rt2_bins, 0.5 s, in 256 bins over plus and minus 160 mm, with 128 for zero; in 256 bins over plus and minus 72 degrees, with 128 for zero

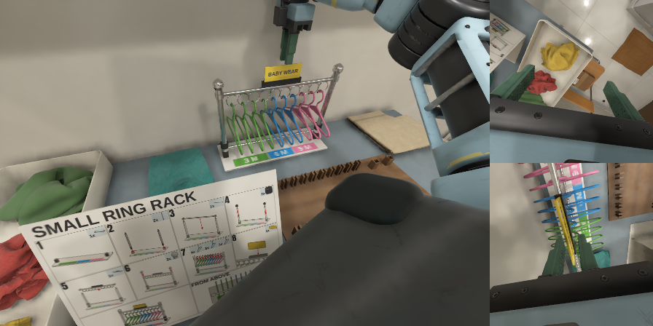R 579 -493 356, 1 0 -100, -94 34 -1, 22. L 315 444 461, 0 0 -100, 0 100 0, 110. Base. Head -37 47. Camera 189 -48 539, 54 -41 -73, -61 -80 0

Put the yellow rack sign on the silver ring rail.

0 66 151 129 128 128 128 204 128 128 128 128 128 128 0 128 128 128 128 128
